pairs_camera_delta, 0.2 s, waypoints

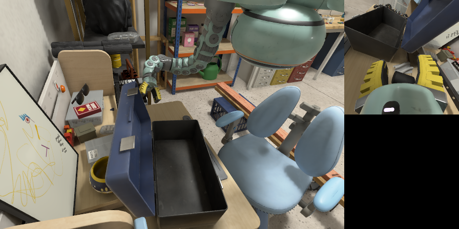R -103 -80 839, 9 85 -51, -77 -27 -58, 59. Camera 649, 6 -78 -63

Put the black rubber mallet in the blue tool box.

position x=-28 y=+6 z=+29 rotation rx=+9.3 ry=+10.4 rz=-3.2 grip=-1
